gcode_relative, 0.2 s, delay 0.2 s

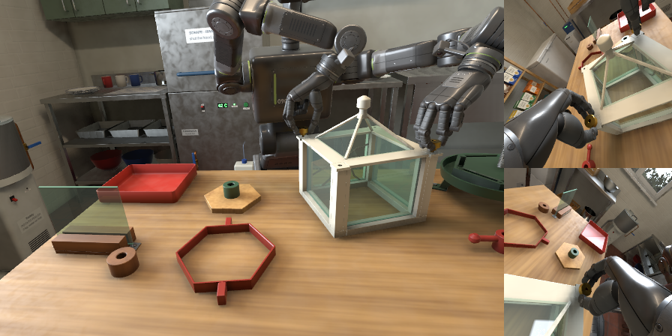R 439 -37 189, 0 0 -100, -22 -98 0, 20, tips 16 28 124, 24 64 125, 6 64 125, -10 40 65, -21 39 58. L 613 194 189, -1 1 -100, -32 95 1, 23, tips 15 -27 124, 24 -65 125, 6 -65 125, -10 -40 66, -21 -39 59. Base. Camera 1163 -196 399, -92 3 -39, 6 100 -7

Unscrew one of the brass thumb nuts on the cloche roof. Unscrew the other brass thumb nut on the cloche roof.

T1 G91 G1 X0.2 Y-0.8 Z-0.3 A0.0 B0.1 C21.1 S4.7
T1 M100 (thumb) -0.2 0.9 -0.5
T1 M100 (index) -0.6 -1.3 -0.6
T1 M100 (middle) -0.5 -1.4 -0.3
T1 M100 (ring) 0.0 0.0 -1.1
T1 M100 (little) -0.3 0.5 -1.2
T2 G91 G1 X-0.3 Y-0.3 Z0.3 A0.2 B0.1 C17.6 S4.6
T2 M100 (thumb) -0.1 -0.9 -0.8
T2 M100 (index) -0.3 1.6 -0.6
T2 M100 (middle) 0.2 1.3 -0.6
T2 M100 (ring) 0.0 0.0 -1.8
